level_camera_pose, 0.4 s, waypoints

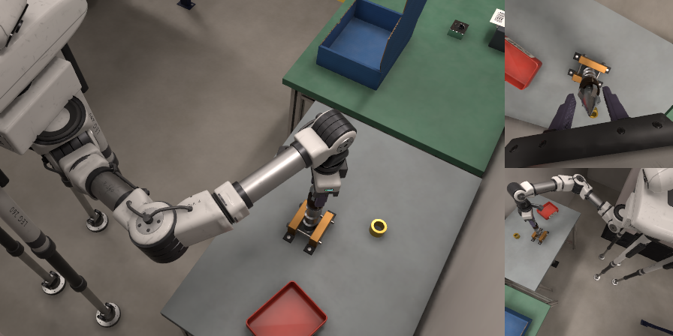R 143 919 508, -1 100 0, -7 0 100, 48. Base. Camera 1932, 0 85 53, 100 0 0
R536730377499600500493500600048 B500500500

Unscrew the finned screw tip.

R536730377499600500564500577048
